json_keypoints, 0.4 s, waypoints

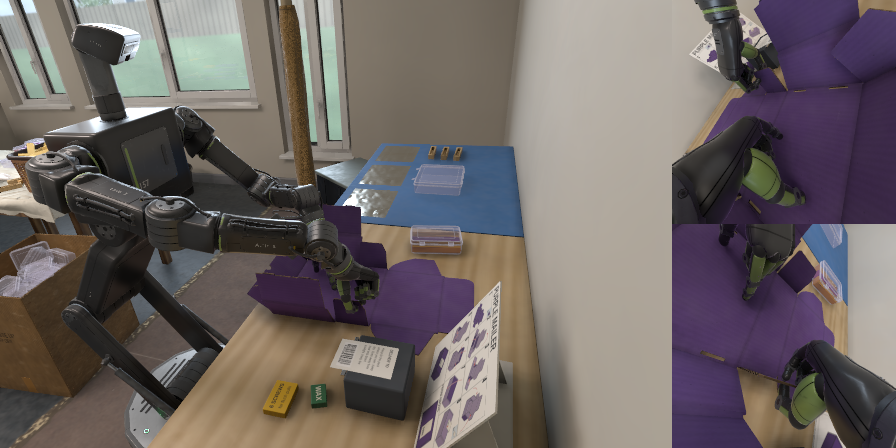R 677 -116 46, 19 -26 -95, 28 94 -20, 0, tips 16 37 106, 20 53 104, 7 45 64, -10 42 57, -22 42 51. L 536 39 16, 0 0 -100, -75 67 0, 58, tips 15 3 124, 15 -97 125, 6 -44 74, -10 -40 66, -22 -39 60. Base. Camera 904 -820 658, -31 83 -46, 95 31 -8
{"right": {"points": [653.8, -84.2, 159.5, 674.3, -124.9, 48.1, 679.8, -106.1, 44.0], "thumb": [16.5, 37.1, 105.7], "index": [19.7, 53.3, 104.1], "middle": [6.6, 45.1, 63.6], "ring": [-9.9, 41.6, 56.8], "little": [-21.6, 41.5, 51.4]}, "left": {"points": [535.8, 39.7, 135.7, 506.8, 65.5, 15.5, 565.1, 13.3, 15.8], "thumb": [15.0, 3.0, 124.2], "index": [15.0, -96.8, 125.5], "middle": [6.4, -43.5, 74.0], "ring": [-9.6, -40.4, 66.0], "little": [-21.7, -39.3, 59.8]}, "base": [0.0, 0.0, 0.000]}

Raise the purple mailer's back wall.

{"right": {"points": [647.7, -73.5, 165.4, 668.0, -114.8, 54.2, 673.6, -96.1, 50.0], "thumb": [20.2, 53.4, 95.2], "index": [21.9, 41.7, 98.0], "middle": [6.5, 45.1, 62.7], "ring": [-10.1, 42.8, 55.7], "little": [-21.2, 41.1, 51.5]}, "left": {"points": [532.9, 42.0, 117.4, 508.9, 63.1, -2.4, 555.3, 20.8, -2.7], "thumb": [13.6, -6.5, 125.4], "index": [17.0, -86.8, 126.5], "middle": [6.4, -43.6, 73.4], "ring": [-9.6, -40.4, 65.3], "little": [-21.4, -39.3, 58.9]}, "base": [0.0, 0.0, 0.001]}
